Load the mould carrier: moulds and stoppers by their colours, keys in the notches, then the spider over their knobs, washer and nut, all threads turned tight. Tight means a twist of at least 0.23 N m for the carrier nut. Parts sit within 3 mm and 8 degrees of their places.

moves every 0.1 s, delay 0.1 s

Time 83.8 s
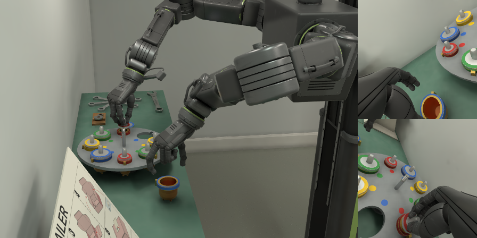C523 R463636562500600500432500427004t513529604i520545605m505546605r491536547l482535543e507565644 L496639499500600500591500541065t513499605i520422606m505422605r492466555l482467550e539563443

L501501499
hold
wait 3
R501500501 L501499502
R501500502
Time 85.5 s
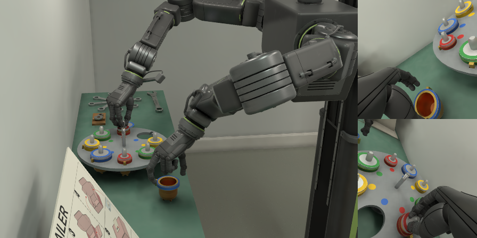C523 R462639562500600500432500427004t513529604i520545605m506546605r491536547l482535543e506567643 L496645499500600500591500542064t513499605i520422606m505423605r492466555l482467550e538567444

Rt500504499i500498499m499498499 L501507501t499496500i500503500m500505500
R501505501t500499500i500501500m500501500 Lt499496500i500504500m500505500
R500503501500500500500i500502500m500502500 Lt500496500m500500499
R500500501i500501500m501500500 Lt500496500i500504500m500498500
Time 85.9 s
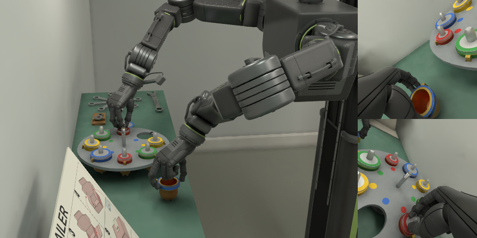C523 R463640562500600500432500427004t512529604i520545605m505547605r491536547l482535543e506568643 L496649499500600500591500542055t512494605i520426606m505428605r492466555l482467550e537569445

R500494501t501499500i500501500m500501500 Lt500501500i500504500m500498500
R501487501t500496500i500504500m500504500
R501478502t500492500i501511500m500510500r500499503l500500502 L501499500t501495500i500501500m500503500
R502474505t500497500i499506500m500504500r500499504 Lt501488499i500503499m500506499r500500498l500500498
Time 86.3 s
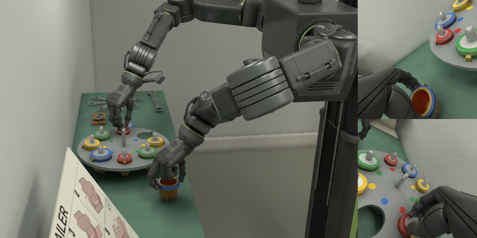C523 R462638562500600500432500427009t513526604i520547605m506549605r491536547l482535543e507567644 L496649499500600500591500542054t512494605i520429606m505427605r492466555l482467550e537569445

R501480516t500495500i499507500m500506500l500499503 Lt501483499i500506500m500508499
R499489529t500499500r500500503l501497503 L501498500i500507500r500500497
R498498544l501498503 L501493500t500485498i499510499m500509499l501500498
R497504556e525501534 L501486501r500500498e500490500
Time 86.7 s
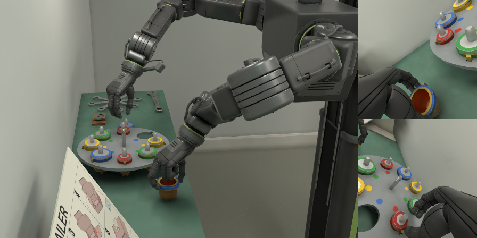C523 R462631567500600500432500427023t513521604i520556605m506557605r492535552l482534546e510563648 L496649499500600500591500542050t513491605i520429606m505429605r492466553l482467548e538569444

R497512562r500500502e527505534 L500473504500502500500r500500498l501500498e502481499
R497521562l500500502e525509529 L499461508500507500500m500507499r500500498l500500498
R498530557 L496453516500515500500
R498534551r500499501 L494451523500522500500t501483499i499508500r500500498l500500498
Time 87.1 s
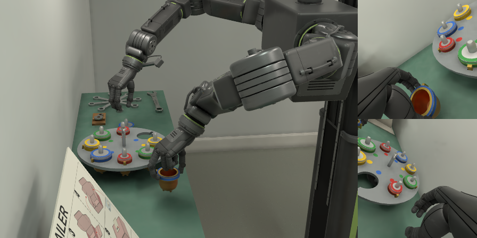C523 R461635588500600500432500427024t513521604i520557605m506558605r492535554l482533549e519565661 L496641500500600500592500539049t512492604i520431605m505430605r492466551l483467546e539564444

R499530540 L491455531500529500500
R499522528 L490462535500533500500e499477507
R500512515 L490475537500536500500e495482509
L489486538500537501500t501484498r500499499l500499499e491488511
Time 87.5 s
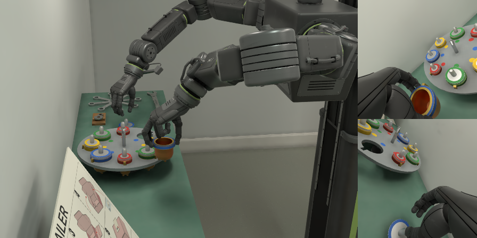C523 R460646603500600500432500427024t513521604i520557605m506558605r492534555l482533550e525570666 L493625510501600500600499507049t512492605i520430606m505430605r492466549l482467544e540555444

L489495538501537501500e487493514
L489498538501537500500e484495517
L490500538501537500500e483492519
L490500538501537500500
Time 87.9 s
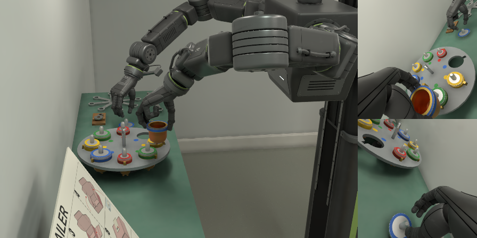C523 R460647605500600500432500427024t513521604i520557605m506558605r492534555l482533550e525571667 L489622524501600500593499462049t512492605i520430606m505430605r492466548l482466543e536551449

L490500538501536500500r500499499l500499500
L489499538501536501500
L489499538501536501500
L489500538501536501500
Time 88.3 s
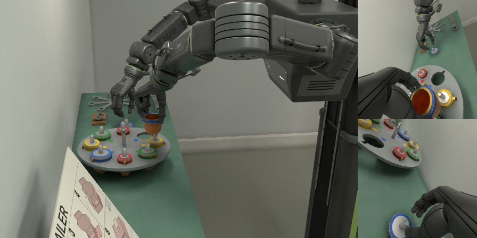C523 R460647605500600500432500427024t513521604i520557605m506558605r492534555l482533550e525571667 L485622536501600499571499429049t512492605i520430606m505430605r492465547l482465543e529547458

L489503538501536500500
L490508536501535500500
L492517530501530500500
L495524523501524501500
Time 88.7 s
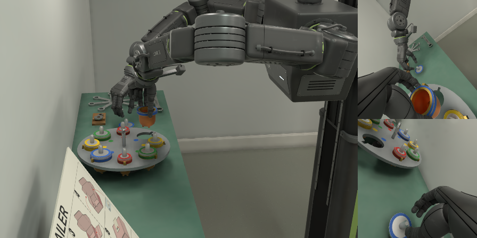C523 R460647605500600500432500427024t513521604i520557605m506558605r492534555l482533550e525571667 L480623552501600499528499404049t512492605i520430606m505430605r492465547l482465543e520556468

L498523514501515501500
L500518507501508501500
L501509502
L501504499
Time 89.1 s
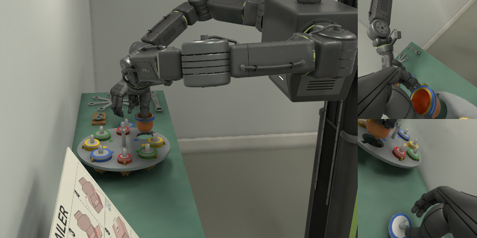C523 R460647605500600500432500427024t513521604i520557605m506558605r492534555l482533550e525571667 L479631559501600500505500400049t512492605i520430606m505430605r492465547l482465543e516568474

L501500499
hold
hold
hold
hold
